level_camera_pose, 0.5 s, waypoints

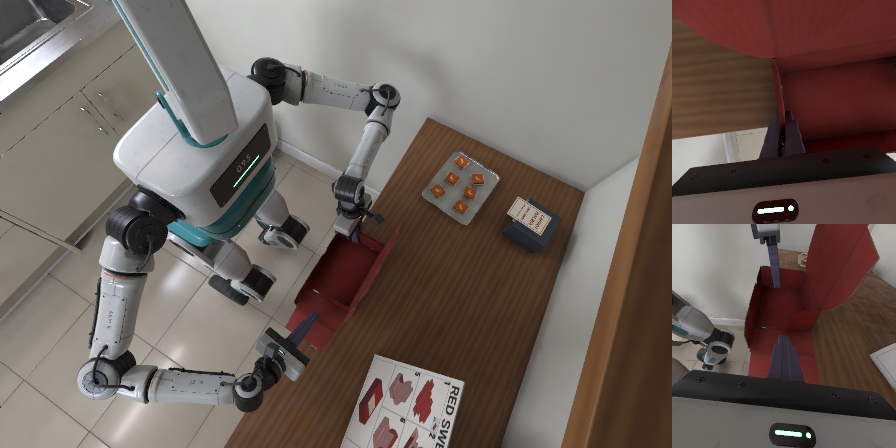R -19 970 134, 52 50 69, 80 0 -60, 0. L 109 989 376, 18 98 -11, -51 0 -86, 6. Base. Camera 1785, 4 92 39, 100 -4 0
R495743283552550569580500440000 L527747344518598489449500414006 B500500500

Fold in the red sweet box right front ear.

R476743292537550578590500457000 L527747344518598489449500414007
